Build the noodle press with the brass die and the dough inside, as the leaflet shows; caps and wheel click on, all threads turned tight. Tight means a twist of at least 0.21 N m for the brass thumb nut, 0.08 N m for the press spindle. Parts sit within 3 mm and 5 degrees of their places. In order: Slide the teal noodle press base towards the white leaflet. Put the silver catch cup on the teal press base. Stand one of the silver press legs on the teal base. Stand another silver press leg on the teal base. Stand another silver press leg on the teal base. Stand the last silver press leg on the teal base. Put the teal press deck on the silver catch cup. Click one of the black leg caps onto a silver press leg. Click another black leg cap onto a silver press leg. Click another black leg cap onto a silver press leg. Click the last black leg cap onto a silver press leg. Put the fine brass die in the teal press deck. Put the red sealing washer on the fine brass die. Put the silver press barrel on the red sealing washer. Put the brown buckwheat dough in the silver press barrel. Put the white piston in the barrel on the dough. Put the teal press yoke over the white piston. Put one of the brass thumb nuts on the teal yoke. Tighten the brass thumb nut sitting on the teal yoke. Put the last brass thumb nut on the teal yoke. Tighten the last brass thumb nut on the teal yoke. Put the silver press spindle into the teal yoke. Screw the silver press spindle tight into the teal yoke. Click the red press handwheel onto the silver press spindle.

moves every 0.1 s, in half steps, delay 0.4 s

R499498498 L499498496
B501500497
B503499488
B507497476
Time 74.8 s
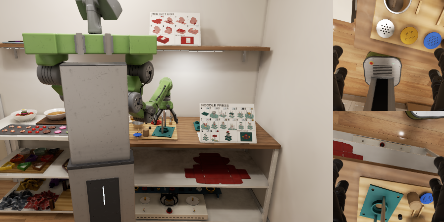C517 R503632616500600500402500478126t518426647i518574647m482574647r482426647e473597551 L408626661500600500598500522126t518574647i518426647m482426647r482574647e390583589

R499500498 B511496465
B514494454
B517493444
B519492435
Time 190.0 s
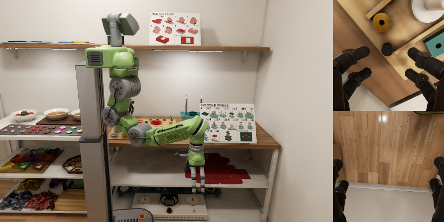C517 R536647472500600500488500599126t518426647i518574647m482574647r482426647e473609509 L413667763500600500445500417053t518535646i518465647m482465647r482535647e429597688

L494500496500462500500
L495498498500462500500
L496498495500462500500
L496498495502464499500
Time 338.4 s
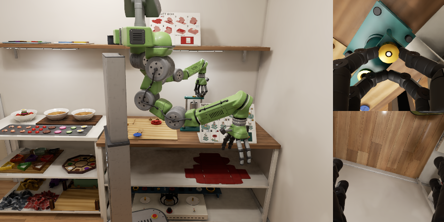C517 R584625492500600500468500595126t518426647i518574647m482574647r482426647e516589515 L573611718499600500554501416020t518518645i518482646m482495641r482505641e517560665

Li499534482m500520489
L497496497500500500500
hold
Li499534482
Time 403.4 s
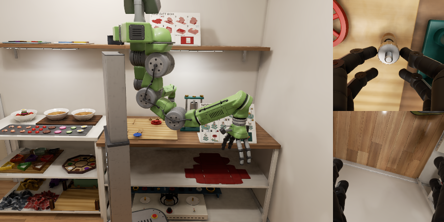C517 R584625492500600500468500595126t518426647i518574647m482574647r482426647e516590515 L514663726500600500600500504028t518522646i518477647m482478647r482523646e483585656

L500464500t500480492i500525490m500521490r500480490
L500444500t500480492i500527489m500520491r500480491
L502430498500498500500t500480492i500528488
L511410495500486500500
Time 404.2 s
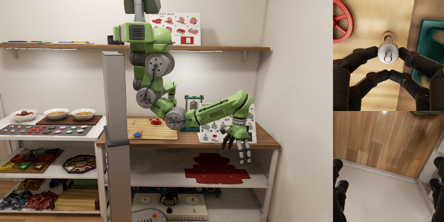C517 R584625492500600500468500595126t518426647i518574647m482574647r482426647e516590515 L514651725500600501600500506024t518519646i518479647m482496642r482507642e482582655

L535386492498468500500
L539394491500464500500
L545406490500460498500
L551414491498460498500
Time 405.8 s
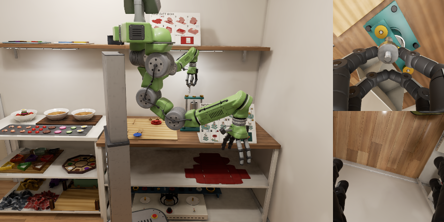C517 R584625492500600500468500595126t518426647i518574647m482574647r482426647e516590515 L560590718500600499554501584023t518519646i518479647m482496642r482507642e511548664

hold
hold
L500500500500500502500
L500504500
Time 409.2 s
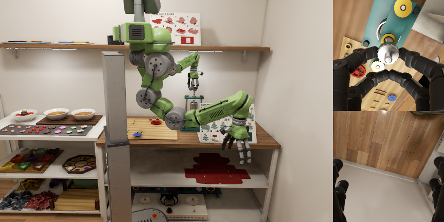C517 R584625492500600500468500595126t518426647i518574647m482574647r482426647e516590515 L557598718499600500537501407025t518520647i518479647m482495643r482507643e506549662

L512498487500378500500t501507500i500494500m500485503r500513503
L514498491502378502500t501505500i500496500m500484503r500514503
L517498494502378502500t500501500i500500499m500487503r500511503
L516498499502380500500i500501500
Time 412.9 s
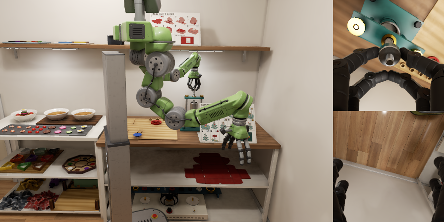C517 R584625492500600500468500595126t518426647i518574647m482574647r482426647e516589515 L560599724498600500403498474023t518520646i518481646m482494640r482505640e512559670

L512496487500620498500
L509494484500620498500
L506496482500620500500
L502494481498620500500
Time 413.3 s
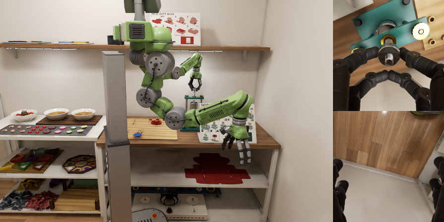C517 R584625492500600500468500595126t518426647i518574647m482574647r482426647e516589515 L563599724499600500412499547023t518519646i518480646m482495641r482505641e514556669

L498494480498620500500
L494494481500620500500
L490494482500620500500
L486494485500620500500
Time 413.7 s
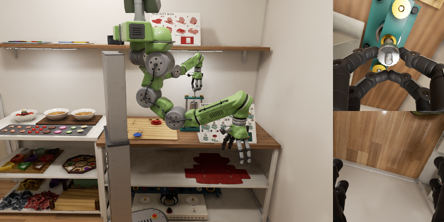C517 R584625492500600500468500595126t518426647i518574647m482574647r482426647e516589515 L566599720499600500490500599023t518519646i518480646m482495641r482505641e513553666

L483494487498620500500e490492490
L481494490500620500500e490498492
L480494494500620500500t500476489i500536481e489500494
L479494498500620500500e491502498
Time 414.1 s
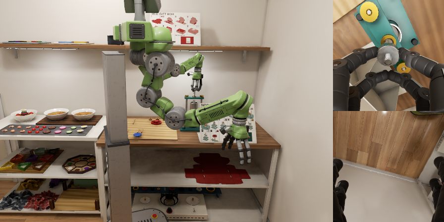C517 R584625492500600500468500595126t518426647i518574647m482574647r482426647e516589515 L565599717499600500561501579023t518519646i518480646m482495641r482505641e512551663

L480494502500620500500e492502502
L481494506500620500500
L482494510500622500500e495494507
L486492511500612500500e498494509
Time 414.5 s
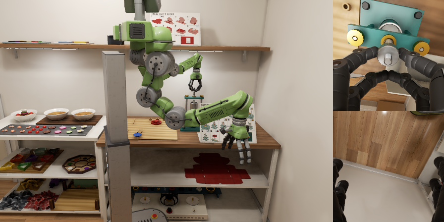C517 R584625492500600500468500595126t518426647i518574647m482574647r482426647e516589515 L561600715499600500600501494023t518519646i518480646m482495641r482505641e508551661

L492492508500572500500e500494508
L497492503500528500500
hold
L498492498
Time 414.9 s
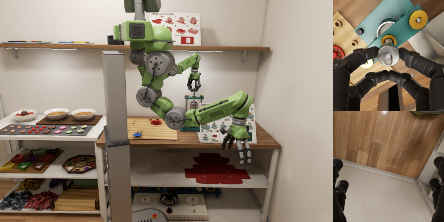C517 R584625492500600500468500595126t518426647i518574647m482574647r482426647e516590515 L558600717499600500560501420023t518519646i518480646m482495641r482505641e507550661

Lt501481492i500528487m500513493r500486493
Lt500493498i500510497m500505498r500495498
Lt500501500i500499500m500499500r500501500
Lt500501500m500499500
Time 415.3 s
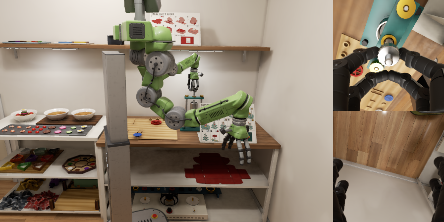C517 R584625492500600500468500595126t518426647i518574647m482574647r482426647e516589515 L557600718498600500541500409023t518519647i518480646m482495641r482506641e507549662

L499494496500490498500t500501500i500498500m500498500r500501500
L502498489500448500500t500501499i500498500m500498500r500502500
L507502486502406500500t500505499i500494499m500492501r500508501
L511502485502382500500t500506499i500494499m500487503r500513503
L514502489502378500500t500503500i500496500m500485504r500514504
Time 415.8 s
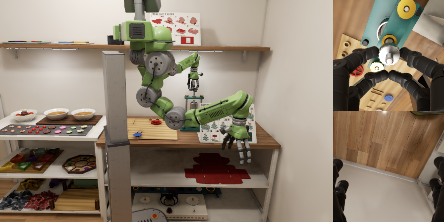C517 R584625492500600500468500595126t518426647i518574647m482574647r482426647e516589515 L557599718499600500544500410028t518522647i518478647m482493641r482508641e507549662

L515500493500378500500i500499501m500488504r500511504
L516498497500378500500r500507502
L516498501502378500500i500501500m500496501r500504501
L515498505502378500500r500503501
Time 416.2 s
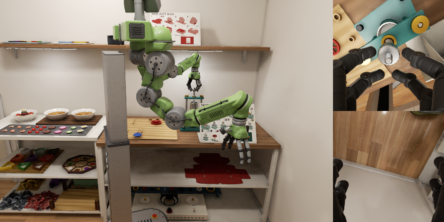C517 R584625492500600500468500595126t518426647i518574647m482574647r482426647e516589515 L560599716499600500594501465038t518528646i518473646m482482644r482518644e508554662

L512498508502378500500
L511498512502378500500m500499500e516502515
L507498513502378500500
L503498516502378500500
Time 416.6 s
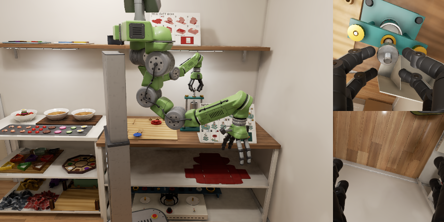C517 R584625492500600500468500595126t518426647i518574647m482574647r482426647e516589515 L564599716499600500586501550037t518527647i518474647m482475646r482525646e512558664

L499498516502378500500
L496498517500378500500
L491498516500378500500
L486498513502378500500
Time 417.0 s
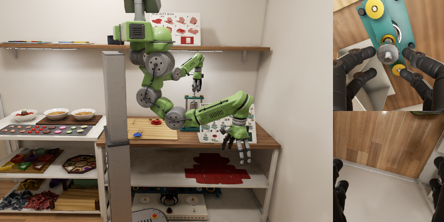C517 R584625492500600500468500595126t518426647i518574647m482574647r482426647e516590515 L566599719499600500516500599037t518527647i518474647m482474646r482526647e515559667

L484498510502378500500
L481498508502378500500
L480496504502378500500
L480496500502378500500
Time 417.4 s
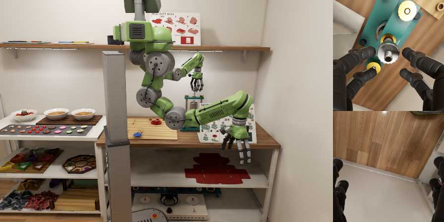C517 R584625492500600500468500595126t518426647i518574647m482574647r482426647e516590515 L565599723499600500434500575037t518527647i518474647m482474646r482526647e515560670

L478498494500378500500
L479498490500378500500
L481498488502378500500
L482498485502386502500
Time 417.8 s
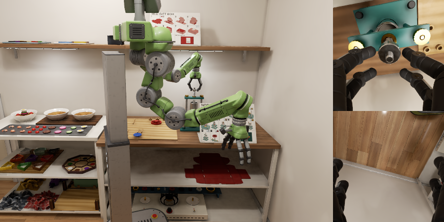C517 R584625492500600500468500595126t518426647i518574647m482574647r482426647e516589515 L561599725499600500400499496037t518527647i518474647m482474646r482526647e514563671

L489498488500426500500
Le494462491
L498498498500496500500
hold
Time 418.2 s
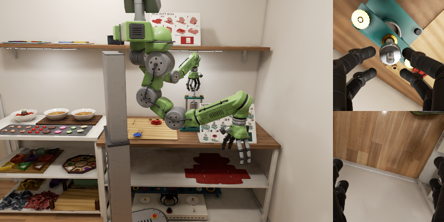C517 R584625492500600500468500595126t518426647i518574647m482574647r482426647e516589515 L558599723499600500438500422037t518527647i518474647m482474646r482526647e511564668

Lt500497500i500503500m500502500r500497500
Lt500492500i500508500m500508500r500491500
Lt500488500i500511500m500511500r500489500
L498496498500502500500t500497499i500505499m500505499r500494498
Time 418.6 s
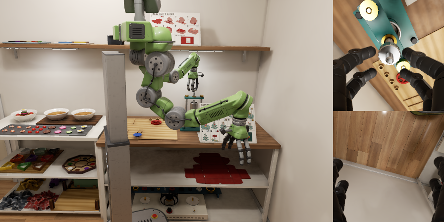C517 R584625492500600500468500595126t518426647i518574647m482574647r482426647e516589515 L558599722499600500448499414037t518527647i518474647m482474646r482526647e510564668

L498498500500510500500t500490496i500514495m500513495r500486494
L503500505500550500500t500482491i500527487m500523489r500476488
L508498508500594500500t500477489i500532483m500527485r500473485
L512498510498616500500m500519490r500481490
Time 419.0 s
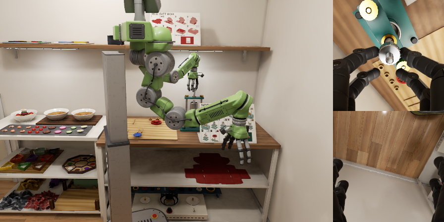C517 R584625492500600500468500595126t518426647i518574647m482574647r482426647e516589515 L558599722499600500448499415026t518521648i518479647m482482646r482517647e510564668

L515496505498622498500t500474489i500534483m500519490r500481490
L516496501500622498500
L516496499500622498500
L515496495500622500500
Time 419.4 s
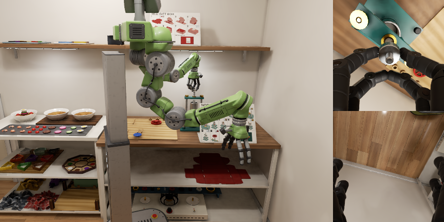C517 R584625492500600500468500595126t518426647i518574647m482574647r482426647e516589515 L559600724498600500416499446023t518520646i518481646m482494640r482505640e511562669

L516496490500622500500
L514498487498622500500
L509498484498622500500
L506496480498622498500i500536482
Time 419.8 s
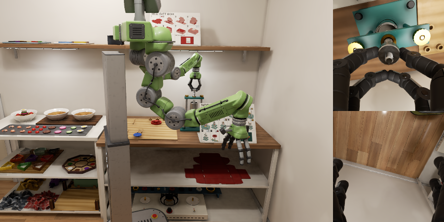C517 R584625492500600500468500595126t518426647i518574647m482574647r482426647e516589515 L563600724499600500405499531023t518519646i518480646m482494641r482504641e513558669

L502496479498620498500
L498498480500622500500
L494496481500622500500
L490496482498622500500
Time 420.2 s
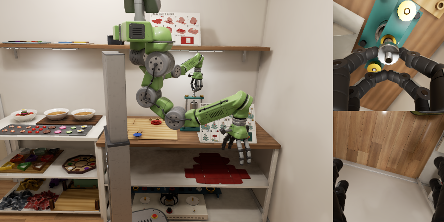C517 R584625492500600500468500595126t518426647i518574647m482574647r482426647e516589515 L566600721499600500474500597023t518519646i518480646m482494641r482504641e514553667

L486498485498622500500
L483498487500622500500e487496488
L479496490500622500500e488502490
L478496494498622500500e491502496
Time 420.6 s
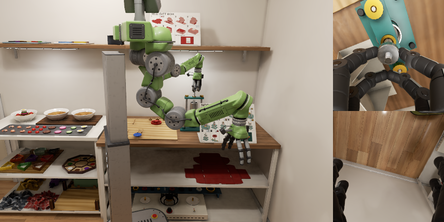C517 R584625492500600500468500595126t518426647i518574647m482574647r482426647e516589515 L565600717499600500558501582023t518519646i518480646m482494641r482504641e512551663

L479496498498622500500e491502498
L478496503498624500500e492502502
L479496509500624500500
L482498512500622500500e495496505
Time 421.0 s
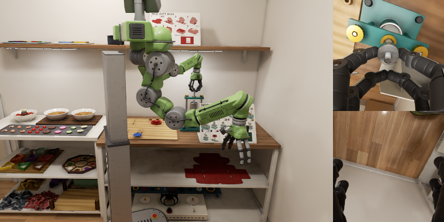C517 R584625492500600500468500595126t518426647i518574647m482574647r482426647e516589515 L562600715499600500600501507023t518519646i518480647m482494641r482504641e509551661

L486496513500614500500
L492496510500574500500
hold
L498496500
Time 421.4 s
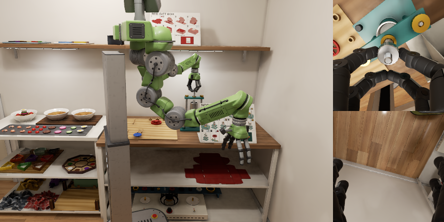C517 R584625492500600500468500595126t518426647i518574647m482574647r482426647e516589515 L558600716499600500576501435023t518519646i518480647m482494641r482504641e507551661

hold
Lt501481493i500528487m500515493r500486493
Lt500494498i500510497m500505498r500495498
Lt500501500i500499500m500499500r500501500
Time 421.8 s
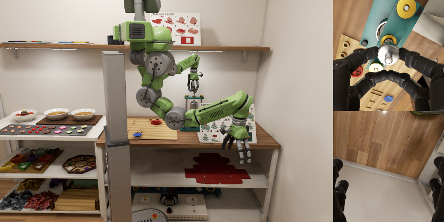C517 R584625492500600500468500595126t518426647i518574647m482574647r482426647e516589515 L557600718499600500541501409024t518520647i518480647m482493642r482505641e506549662

Lt500501500
L500498498500490500500t500501500i500498500m500499500r500501500
L502498491500452500500t500501500i500498500m500498500r500502500
L505498487502412500500t500505499i500495500m500492501r500508501
L509500486502390500500t500506499i500495500m500487503r500515503
L512500489502386500500t501504500i500497500m500486504r500516504
L515500493500386500500t501500500m500489503r500513503
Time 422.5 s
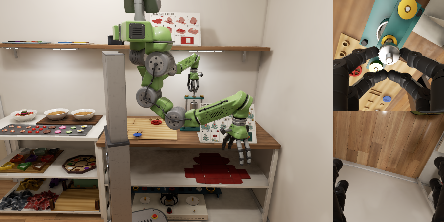C517 R584625492500600500468500595126t518426647i518574647m482574647r482426647e516589515 L558600718499600500554501416029t518523647i518478647m482491642r482507642e507550662

L515500495500386500500r500508502
L516498499502386500500t500499500m500496501
L515498503502388500500
L514498507502386500500
